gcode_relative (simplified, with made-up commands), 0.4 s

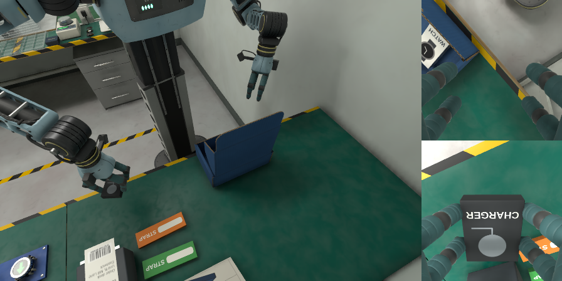R 330 -354 121, 1 0 -100, 53 85 0, 50, tips 19 -32 130, 19 34 131, -19 33 131, -19 -33 131. L 308 214 168, 11 -24 -96, -57 78 -26, 61, tips 19 39 131, 19 -39 131, -19 -39 131, -19 39 131. Base. Camera 724 -239 659, -53 31 -79, 56 83 -5

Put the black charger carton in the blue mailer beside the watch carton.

T1 G91 G1 X-37.1 Y102.5 Z6.4 A-0.2 B0.1 C-17.4 S34.6
